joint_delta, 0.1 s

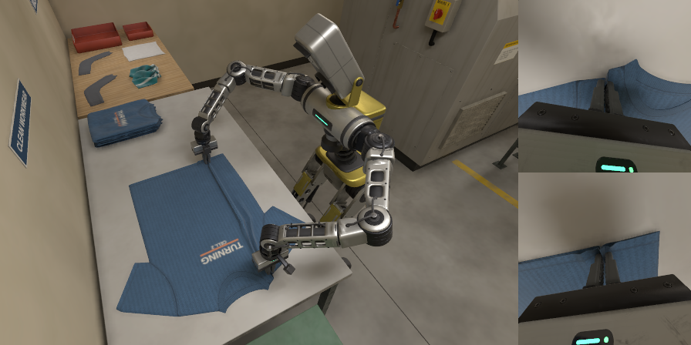R joints 100 50 -126 84 -80 62 120, 485 -329 15, 0 0 -100, -100 0 0, 6. L joints 85 50 -103 86 88 -72 -53, 487 292 14, 0 0 -100, 100 0 0, 5. Torso joints 378. Base. Camera 727 698 973, -32 -63 -71, -89 46 -1

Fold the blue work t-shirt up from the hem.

R498499500498500499499500 L498498499497500501499501 B500500500
